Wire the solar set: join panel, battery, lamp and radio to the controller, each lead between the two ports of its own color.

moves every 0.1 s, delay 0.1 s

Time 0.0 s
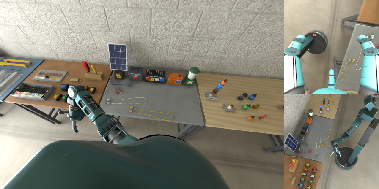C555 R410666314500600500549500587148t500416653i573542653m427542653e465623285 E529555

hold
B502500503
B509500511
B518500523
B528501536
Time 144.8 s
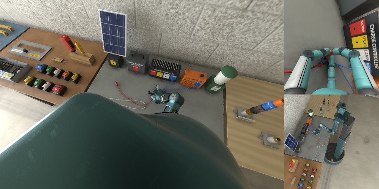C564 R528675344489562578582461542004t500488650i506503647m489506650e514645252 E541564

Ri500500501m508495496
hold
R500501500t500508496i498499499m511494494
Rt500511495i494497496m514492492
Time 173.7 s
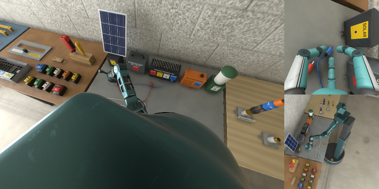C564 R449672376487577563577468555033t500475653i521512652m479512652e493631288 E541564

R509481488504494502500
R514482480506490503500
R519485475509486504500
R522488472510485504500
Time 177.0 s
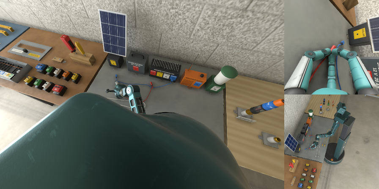C564 R454675355461553575564458564002t500489651i506503649m491505651e505644260 E541564

R500499500t500503499i499500500m504498498
R500497500t500504498i498499499m506497497
R500494500t500505497i497498498m507496496
R500491500t500504498i499499499m506497497
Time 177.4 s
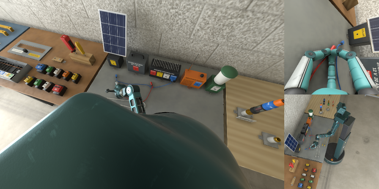C564 R454674355461553575564458564002t500489651i505503649m491505651e505644260 E541564

R500488500t500503499i500500501m504498498
R500485500
R500486500
Ri499500499
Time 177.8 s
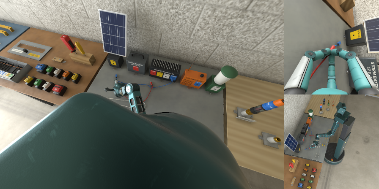C564 R454669355461553575564458564002t500489652i506503651m491505651e505643261 E541564

hold
hold
R499493499503498501500t500505498i498499499m506496497
R497485497505496503500t500506497i496498498m507496496
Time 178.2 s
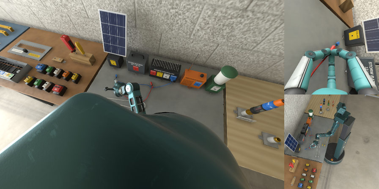C564 R454668355460552575564457564002t500489652i506503650m491505651e505643261 E541564

R495478495507493505500m508496496
R492473493508491506500
R489467493509490507500
R486462493510489508500
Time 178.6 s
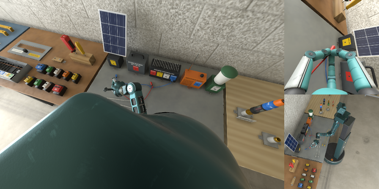C564 R450657353447540575560455566001t500489652i505503650m491505651e506644259 E541564

R484460494510488509500
R483461494509488508500
R481462495508488508500
R479462495508487508500
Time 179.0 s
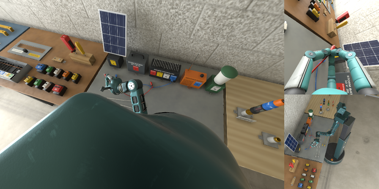C564 R443640350432524569554453570001t500489652i505503650m491505651e505643263 E541564

R478463495508487507500
R476464496507487507500
R475467497506488506500
R476472498504489505500
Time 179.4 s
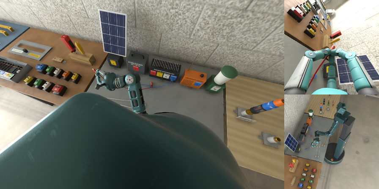C564 R433625348419510557546451574001t500489652i505503650m491505651e503641271 E541564

R478477499503490504500
R480482499502492503500
R483487499502494502500
R487492500501496501500
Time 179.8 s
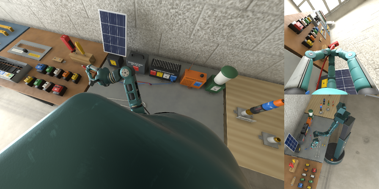C564 R424617347412505548539450577001t500489652i505503650m491505651e499637278 E541564

R493496500
R497498500500499500500
hold
hold
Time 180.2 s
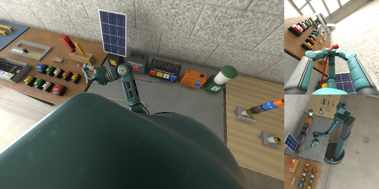C564 R422616347411505546537450578001t500489651i505503650m491505651e498637280 E541564

hold
hold
R498499500500499500500
R495499500
R493498500500498500500
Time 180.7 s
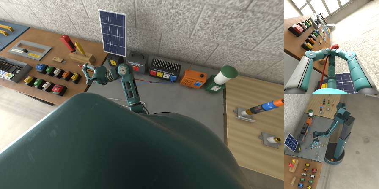C564 R422616347411505545537450578001t500490651i505503650m491505651e498636280 E541564

R493497500500498500500
R493496501500498500500t500506497i496498497m508495495
R493497500500498500500t500508496i494497496m510494494
R494498500500498500500t500509496i493496495m512493493
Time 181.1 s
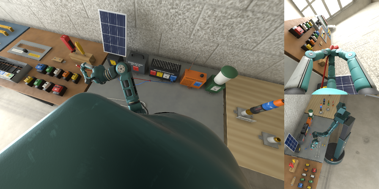C564 R419615347410505543535450579001t500490651i505503649m491505651e496635282 E541564

R494498500500498500500t500510495i491495495m514492492
Rt500512494i490494493m516491490
Rt500510495i492495495m514492492
Rt500506497i497498498m508495495
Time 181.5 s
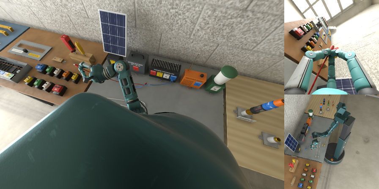C564 R418614347409505541533450580000t500490651i504502649m491505651e496634283 E541564

Rt500505498i498499499m507496496
hold
hold
Rt500506497
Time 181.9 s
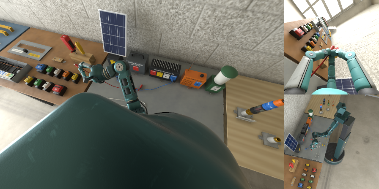C564 R418614347409505541533450580001t500490652i504503649m491505652e496634283 E541564

hold
R497499499
R492498499
R485497499
R479496500
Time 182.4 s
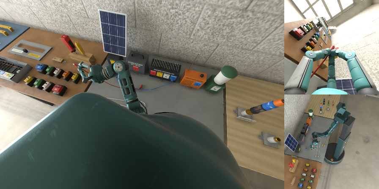C564 R415614347409505541533450580001t500490652i504503649m491505652e494634284 E541564

R474495500
R471494499500500501500
R469493498
R469492499
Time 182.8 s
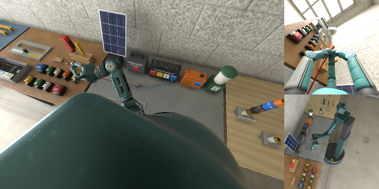C564 R405612347409504541533450580001t500490652i504503649m491505652e488631285 E541564

R468491499
R468492499501500500500
R469492499
R470492499
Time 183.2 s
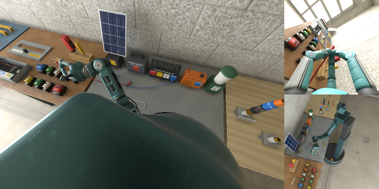C564 R392609346409504541534450580001t500490652i504503649m491505652e481627288 E541564

R469490498
R469491498
R469490499
R470490499500500501500
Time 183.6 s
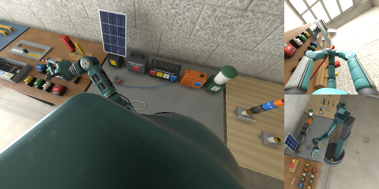C564 R379605346409504541534450580001t500490652i504503649m491505652e473622290 E541564

R470490499
R471491498
R473491498
R477492499
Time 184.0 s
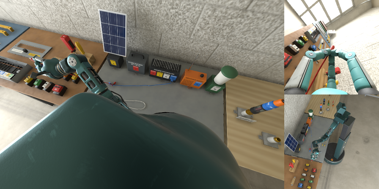C564 R365601345409503541534450580001t500490652i504503649m491505652e465616291 E541564

R481493499
R486494499
R491496499
hold
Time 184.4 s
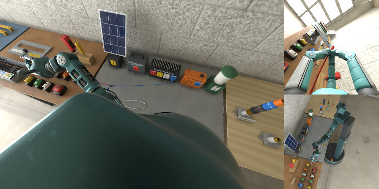C564 R359599345409503541534450580001t500490652i504503649m491505652e461611292 E541564

hold
hold
hold
R500500500
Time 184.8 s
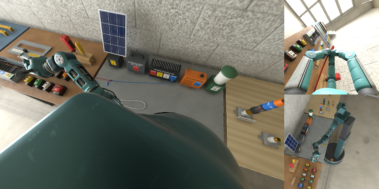C564 R359598345409503541534450580001t500490652i504503649m491505652e461611292 E541564

hold
hold
hold
hold
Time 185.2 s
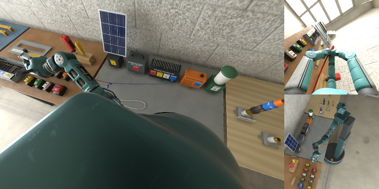C564 R359598345409503541534450580001t500490652i504503649m491505652e461611292 E541564

hold
hold
hold
hold
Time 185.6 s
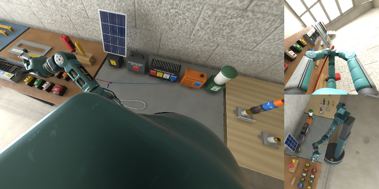C564 R359598345409503541534450580001t500490652i504503649m491505652e461611292 E541564

hold
R497500499
R494501497
R490501496
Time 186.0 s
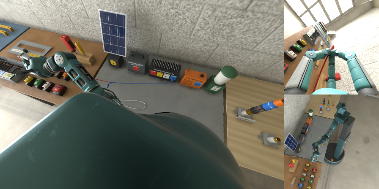C564 R358598345409503541534450580001t500490652i504503649m491505652e460611292 E541564

R489501495
R488500495
R489501495
R489500496
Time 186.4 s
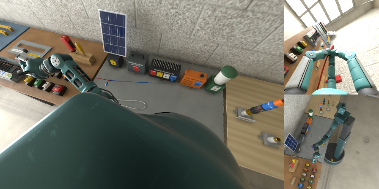C564 R353599343409503541534450580001t500490652i504503649m491505652e458609291 E541564

R490501496
R492500496
R493500497
hold
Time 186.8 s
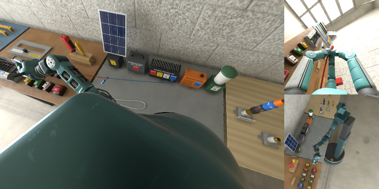C564 R350599341409503541534450580001t500490652i504503649m491505652e456608290 E541564

hold
hold
hold
hold
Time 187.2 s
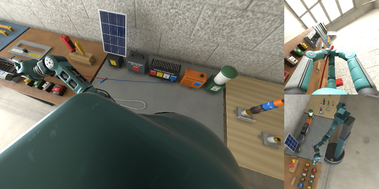C564 R349599341409503541534450580001t500490652i504503649m491505652e456608290 E541564

hold
hold
hold
hold
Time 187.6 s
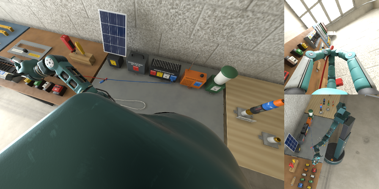C564 R349599341409503541534450580001t500490652i504503649m491505652e456608290 E541564

hold
R497499499
R495499499
R493498499t500507497i496498498m509495495
